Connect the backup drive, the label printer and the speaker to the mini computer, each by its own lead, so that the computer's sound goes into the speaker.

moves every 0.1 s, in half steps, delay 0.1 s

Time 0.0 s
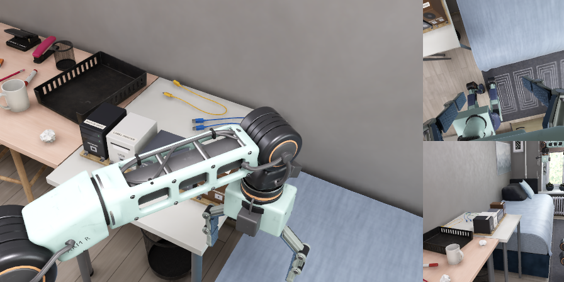C541 R520670365500600499589500455138e444612324

hold
B500501500
B501504500
B502509500
B502514500
B503518500
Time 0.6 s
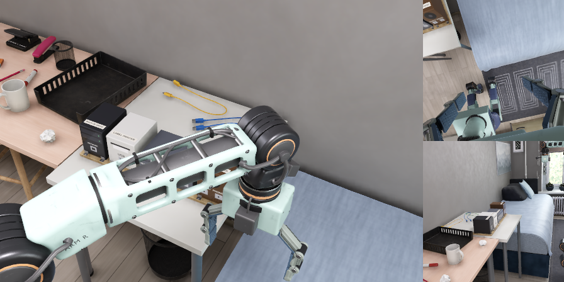C541 R518670367500600499589500455138e441612326

B504521500
B505524500
B505528500
B505532500
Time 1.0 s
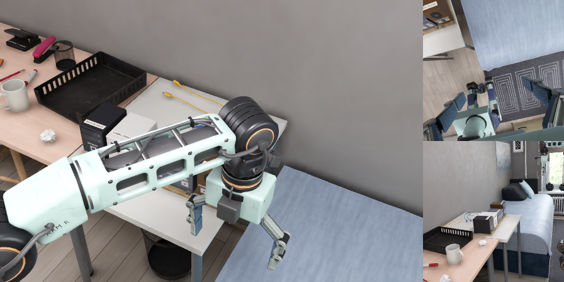C541 R512670372500600499589500455138e435612330

B506534500
B506535500
B507537500
B507537500
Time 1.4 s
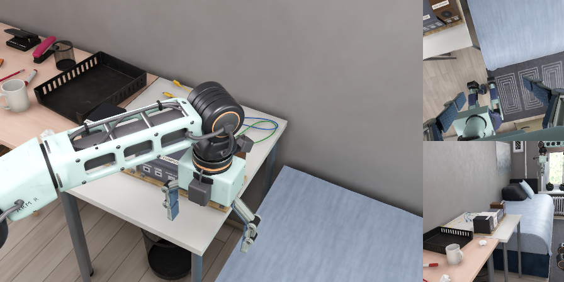C541 R500670381500600499589500455138e423612339

B507538500
B506538500
B506536500
B506535499
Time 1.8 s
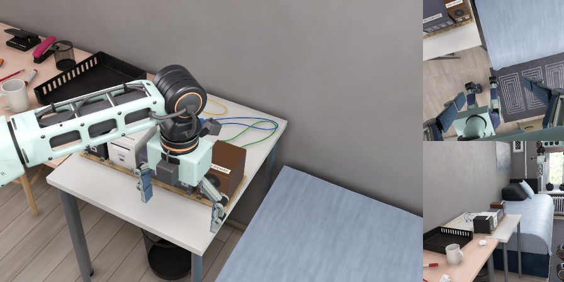C541 R485670392500600499589500455138e407612352

B506534499
B506533500
B506530500
B505526500
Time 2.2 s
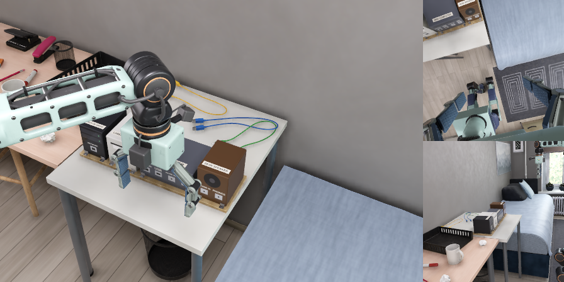C541 R475670400500600499589500455138e398612358

B504523500
B503519500
B503516500
B502511500
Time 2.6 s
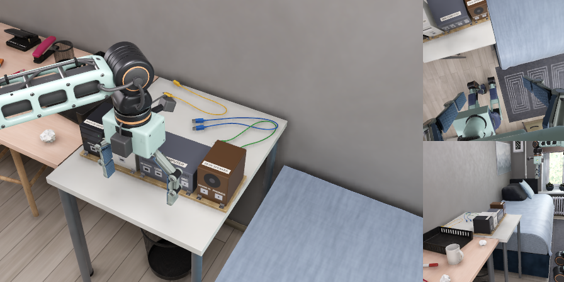C541 R466670407500600499589500455138e389612366

B501507500
hold
hold
hold
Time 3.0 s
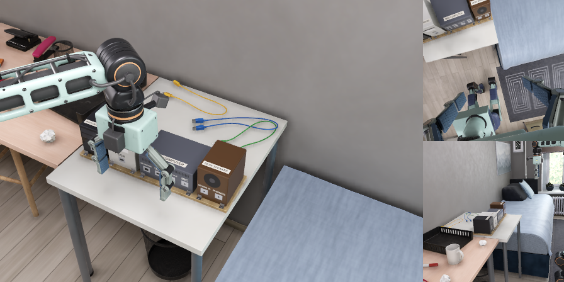C541 R464670409500600499589500455138e387612367

hold
hold
B503500500
B511500500
B523500500
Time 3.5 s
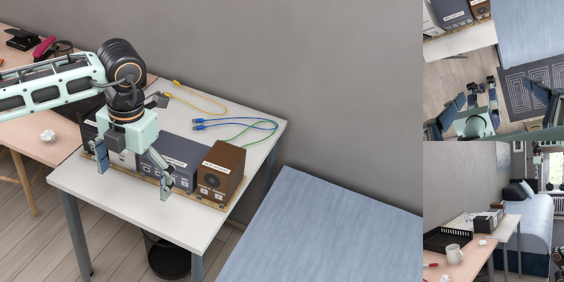C541 R464670409500600499589500455138e387612367

B535500500
B544500500
B552500500
B559500500
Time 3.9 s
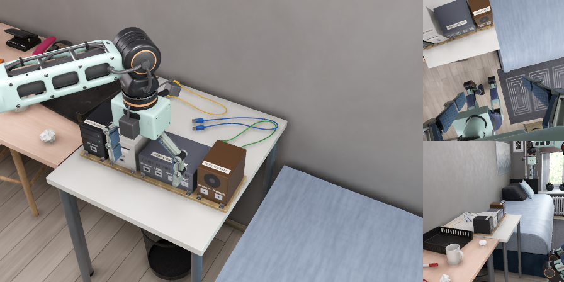C541 R471670423500600499589500455138e396612384

B564500500
B565500499
B566500499
B564500500
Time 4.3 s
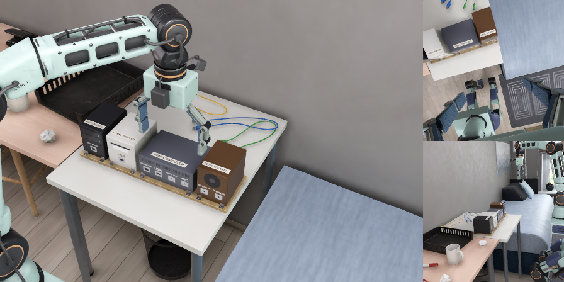C541 R484670448500600499589500454138e409612409

B560500500
B554500500
B547500500
B539500500
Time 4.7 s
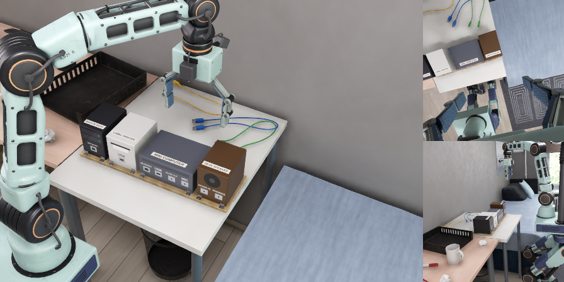C541 R496670470500600499589500454138e421612431

B528500500
B517500500
hold
hold
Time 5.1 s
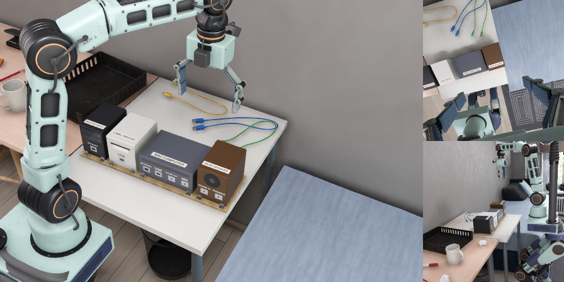C541 R501670480500600499589500454138e425612438

hold
hold
hold
hold
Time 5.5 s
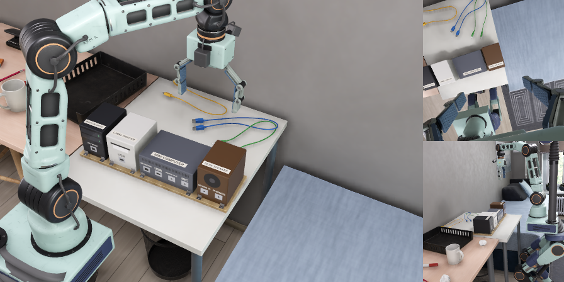C541 R501670480500600499589500454138e424612438

R502506506500492500460
R504512513499484498460
R507518521501478497460
R506522525501472497460
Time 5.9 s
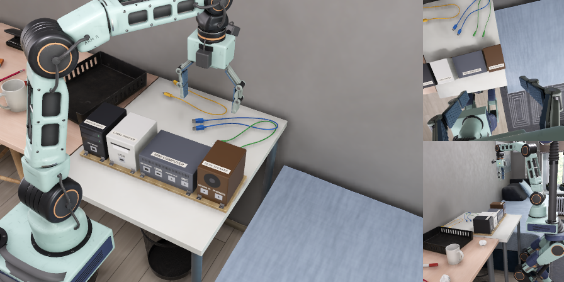C541 R502672482501600500593499464115e425613439

R508528531501468497460
R509530535501464497460
R509530535501462497460
R510530532501464497460
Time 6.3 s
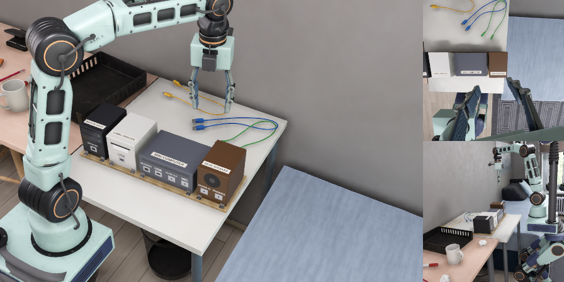C541 R504679489502600501599498490057e427613443

R509530535503464497471
R509530535503462497500
R509530535503462497500
R509528535503464497500
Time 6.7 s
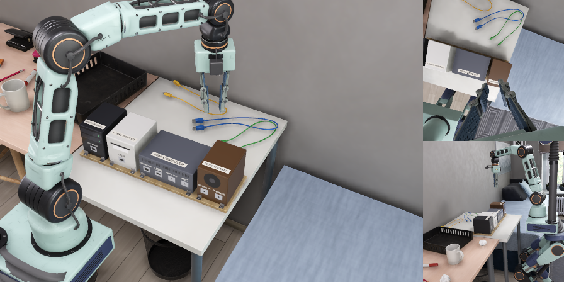C541 R505685497503600503598496518028e429615446

R509530535503462497500
R510530532503462497500
R510530532504462499500
R509530535504462499500
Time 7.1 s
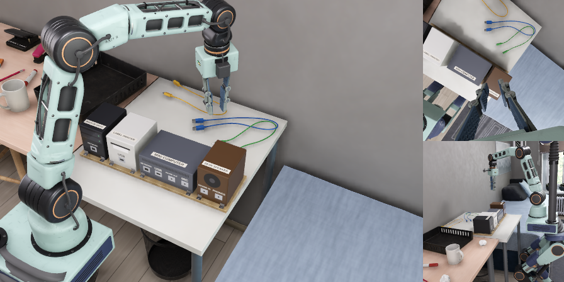C541 R507692504503600506589494545028e433616450

R509530535504462499500
R509530535503462497500
R511530534504464499500
R509530537504462499500
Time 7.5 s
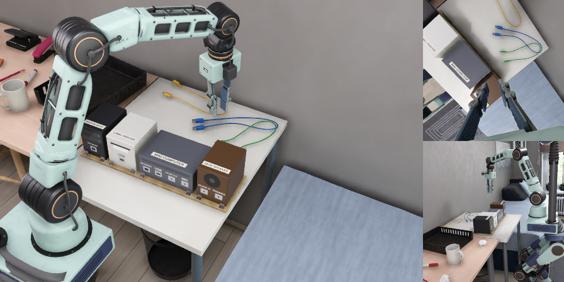C541 R509698512501600509573493568028e437619454

R511530534504462499500
R509530535502462499500
R509528535502464499500
R508530533504464501500
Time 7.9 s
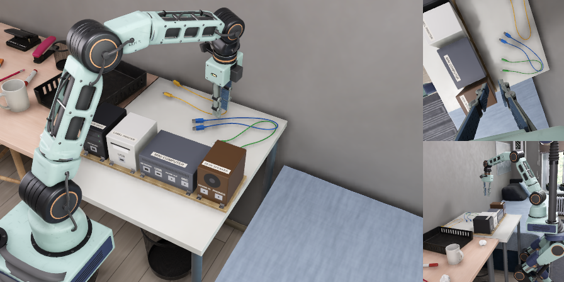C541 R511705520498599511551492586028e443623459

R508530533504462501500
R509530535504462501500
R509530535504462501500
R508530533503464501500
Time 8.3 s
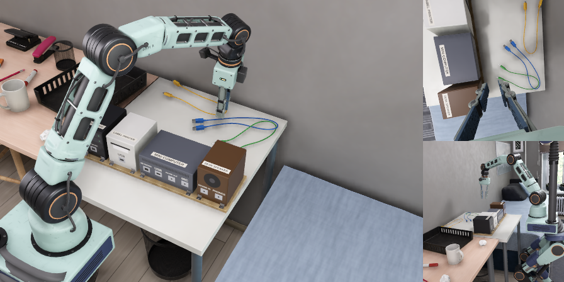C541 R513712527494599513524489596028e450628463

R509530535503464501500
R509532537503462501500
R511530534504462501500
R508530533504462501500
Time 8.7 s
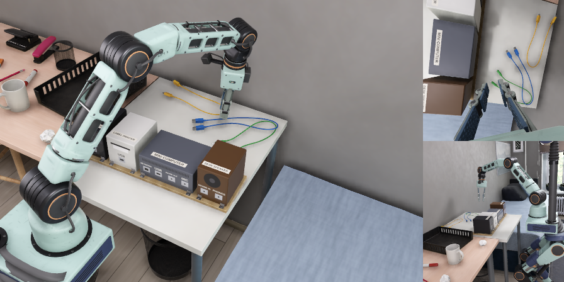C541 R514718535489599512497488599028e457635469

R507526529503466501500
R506524527503470501500
R505520524503476501500
R505514515500482500500
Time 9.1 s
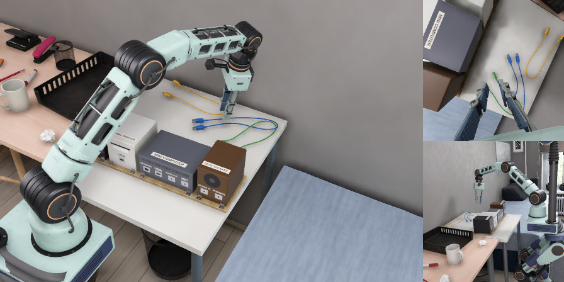C541 R516723540485598510476486596028e462641472

R503508510500490500500
hold
hold
hold
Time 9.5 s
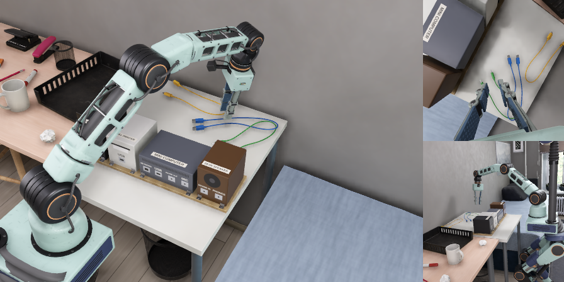C541 R516725542484598510470486594028e464645474

hold
R500504500
R500516500e495516504
R500532500e495532504
R500546500e499542503
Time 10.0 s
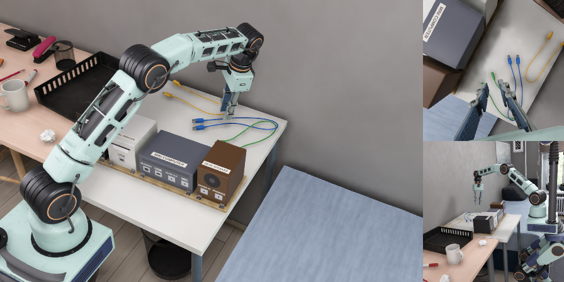C541 R516726542484598510470486594028e464646475

R500552500e502544499
R500550500e502544499
R500546500e500544500
R500540500e500542500
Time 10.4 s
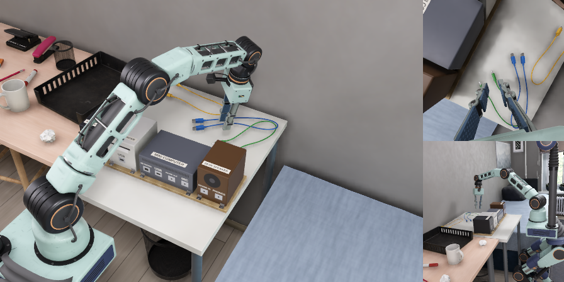C541 R516738542484598510470486594028e464658475

R500540500e500542500
R500540500e500542500
R500534500e498540501
R500520500e498532501
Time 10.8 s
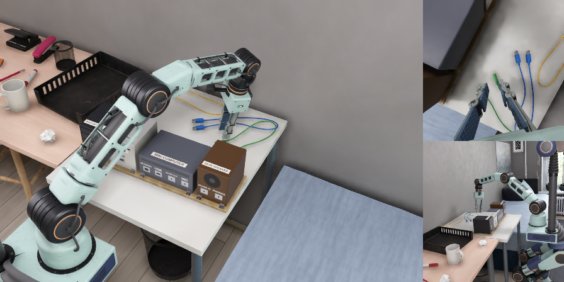C541 R516747542484598510470486594028e464667475

hold
hold
R500502500
hold
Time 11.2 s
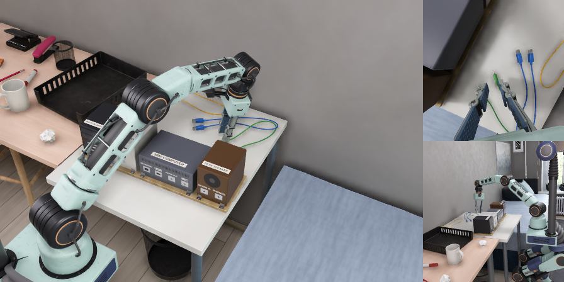C541 R516748542484598510470486594028e463669475

hold
R502510506500496500491
R504518513499492503500
R503526516499492503500
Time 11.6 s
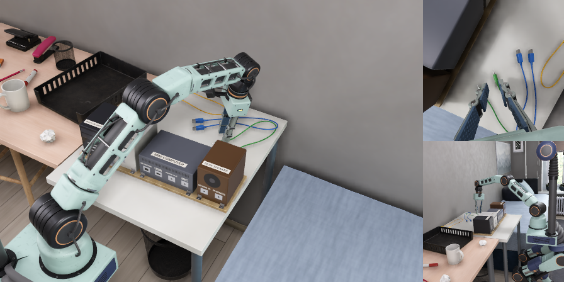C541 R516750543484598509468486594027e465671476

R502528514501492502500
R499524511
R499518504500498500500
R499508503
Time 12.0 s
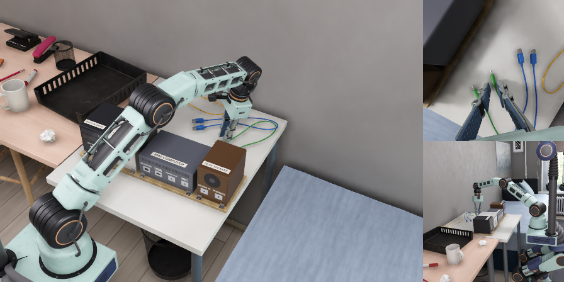C541 R516755545482598508464486592019e466675478

R500504500
hold
hold
R500500500
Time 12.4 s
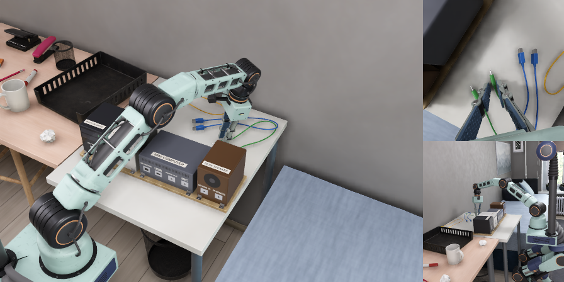C541 R516756545482598508464486592019e466675478

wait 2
R498502501499500503500
R496504499
R494508500499500503500
R494508500
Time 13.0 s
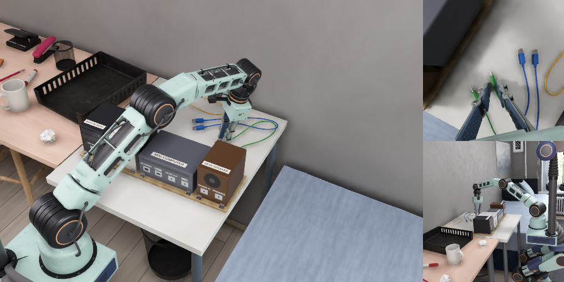C541 R516757545481598507464486592019e467676479

R494510502
R494508502
R494508500
R494508500
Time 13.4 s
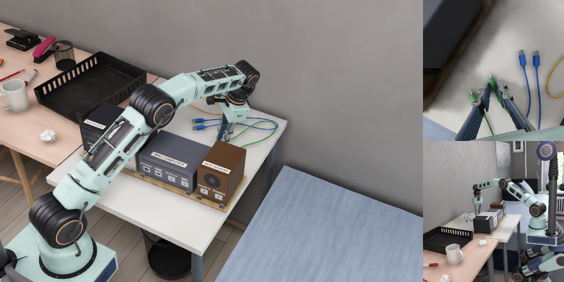C541 R514758545481598507464486592019e466675479

R500500500
hold
hold
hold
